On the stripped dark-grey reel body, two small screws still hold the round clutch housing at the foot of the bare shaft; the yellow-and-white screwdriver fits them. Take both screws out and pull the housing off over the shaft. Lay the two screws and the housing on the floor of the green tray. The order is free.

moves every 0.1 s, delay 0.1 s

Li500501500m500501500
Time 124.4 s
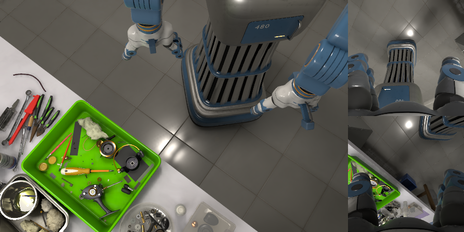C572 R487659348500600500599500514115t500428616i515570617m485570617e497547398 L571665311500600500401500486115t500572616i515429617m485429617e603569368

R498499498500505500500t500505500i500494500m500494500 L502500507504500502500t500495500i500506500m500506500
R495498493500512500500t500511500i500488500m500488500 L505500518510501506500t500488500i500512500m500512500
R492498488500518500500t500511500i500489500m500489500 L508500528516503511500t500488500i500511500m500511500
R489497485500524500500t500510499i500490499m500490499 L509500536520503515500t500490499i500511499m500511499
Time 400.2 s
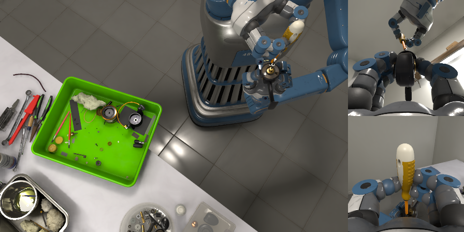C572 R553609323564509423423517438012t500482607i515517609m485516609e472606426 L556646323482402491402518501022t500523615i515478617m485478617e637690356

hold
hold
R498500501500500498500
R496501500500500496500
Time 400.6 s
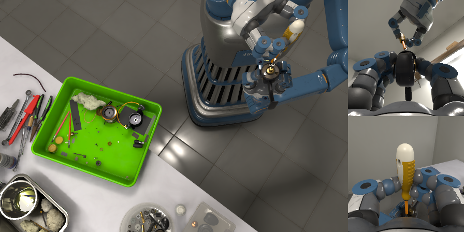C572 R552609323564509423423517438012t500482607i515517609m485516609e472606426 L556646323482402491402518501022t500523615i515478617m485478617e637690356

R494501500500500494500
R493502500500501493500
R493502500500501493500
R494501500500500494500 L500498500500501501500
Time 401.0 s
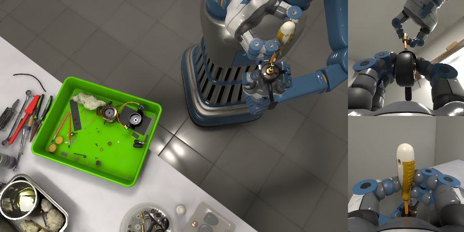C572 R549609323564503423425524439012t500482607i515517609m485516609e475603430 L556646323482402491402518501022t500523615i515478617m485478617e637690356

R496501500 L499498500501506501500
R498501501500498499500e495505497 L498498501503513501500
R501500501499496500500e488511493 L498498501505524502500
R500500500499495500500e485516489 L497498501506534503500
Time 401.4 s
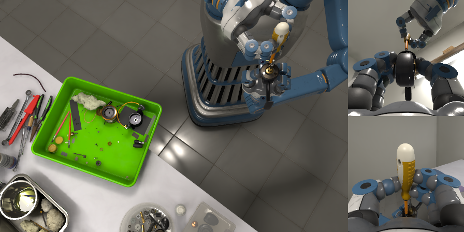C572 R548610323565500424427528437012t500482607i515517609m485516609e475603431 L556646323482402491403516517022t500523615i515478617m485478617e637690356

R499500500499494499500e485516489 L497499501508542504500
R500500500499493499500e489512489 L497499502509548504500
R501500500498492500500 L497498504509550504500
R500501500498492500500 L498498504510550504500
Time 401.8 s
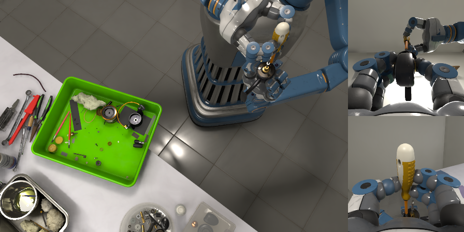C572 R548610323573498431434527430012t500482607i515517609m485516609e469609426 L554646324482402491434505575022t500523615i515478617m485478617e636686355

R500500500499492499500 L499498504510550505500
R500500501499492499500 L499498504509550505500
R499500500498492500500 L499498504509550504500
R500500500498492500500 L501498504510550504500
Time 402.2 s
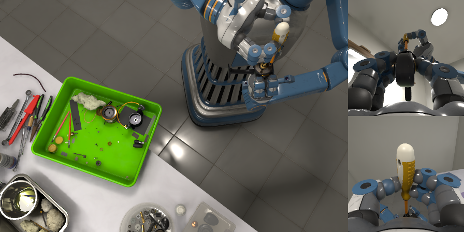C572 R548610323580496441443526422012t500482607i515517609m485516609e471606425 L554646325481402490504489599022t500523615i515478617m485478617e636683354

R501500501498492499500 L502497504510550505500
R500500501498492499500 L502497504509550505500
R499500500498492500500 L502497503509550504500
R500500500498493500500 L503497502510550504500
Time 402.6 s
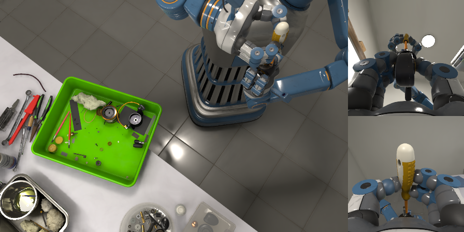C572 R548610323587494451454524415012t500482607i515517609m485516609e472605421 L554646327480402491572479566022t500523615i515478617m485478617e637681353

R501500500499492499500 L504497502510550504500
R500500500499492499500 L503497501509551505500
R500500500498492500500 L503497500509551505500
R500500501498492500500 L504497500509550504500
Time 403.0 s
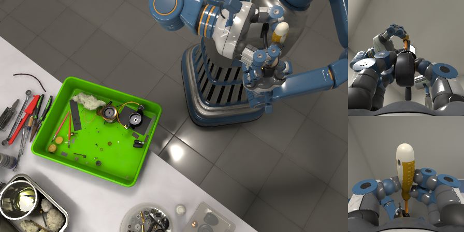C572 R548610322592492462464523409012t500482607i515517609m485516609e473604416 L556645327480402492598481494022t500523615i515478617m485478617e638678353

R500500501498493499500 L504497499510550504500
R500500500498493499500 L503498498510550504500
R500500500498492499500 L502498498509550505500
R500499500498492499500 L502498497509550505500
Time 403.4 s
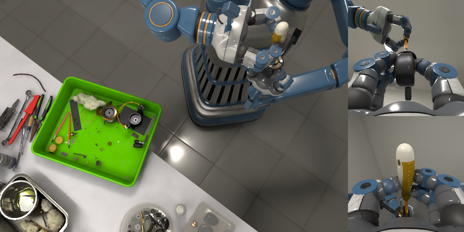C572 R548610322596490473475521405012t500482607i515517609m485516609e473605411 L558645327480402492566493426022t500523615i515478616m485478617e639675353

R500499501498492500500 L501498496510550504500
R500500501499492500500 L501498496510550504500
R501500500499493499500 L500499497509550505500
R500500500498493499500 L499499497509550505500
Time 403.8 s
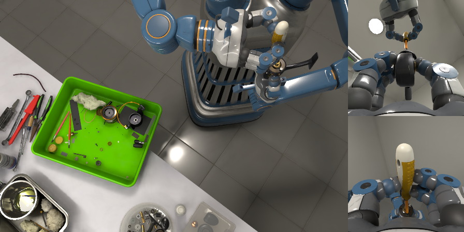C572 R548610322598489485487519403012t500482607i515517609m485516609e472607405 L558645325482402492496509400022t500523615i515478616m485478617e638674352

R500500500498493499500 L498499497509548504500
R500500501499493499500 L498498498508543503500
R501500501499494500500 L498498498506534503500
R500500500499496500500 L499498499505525503500
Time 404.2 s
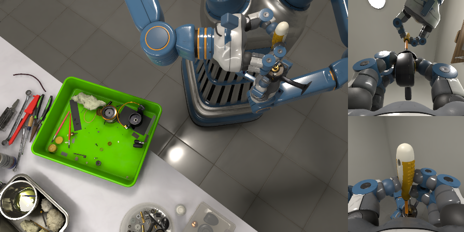C572 R548610322599487496498517401012t500482607i515517609m485516609e471611399 L558645324482402492434518427022t500523615i515478616m485478617e637673352

L499499500503513501500
L500500501501504500500
L501501501
L501502500
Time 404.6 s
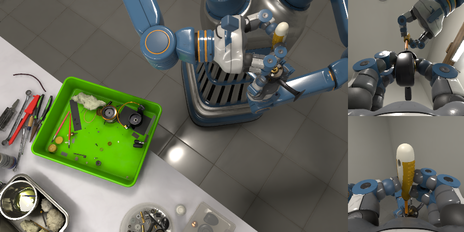C572 R548610322599487498500516401012t500482607i515517609m485516609e471612397 L558646323482402492422519440022t500523615i515478616m485478617e636673352

L500502500
hold
hold
hold
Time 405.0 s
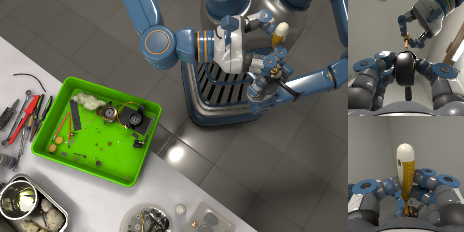C572 R548610322599487498500516401012t500482607i515517609m485516609e471612397 L558647323482402491422519440023t500523615i515478617m485478617e636674352

R501499501500502500500 L501499501497489499500
R501499501501504500500 L501499502495477498500
R500499501501505501500 L502499503493466497500e502498500
R500499501501506501500 L502499504492457496500
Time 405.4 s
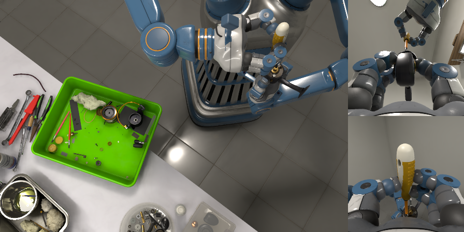C572 R548610322599487494496517402012t500482607i515517609m485516609e471611399 L558647324482402492439517423023t500523615i515478617m485478617e636674352

R500499501502507501500 L501498504491452496500
R500498501502508501500 L501498504490449496500
R500498501501508501500 L500498505490448496500
R500499500501508501500 L499498505490449495500
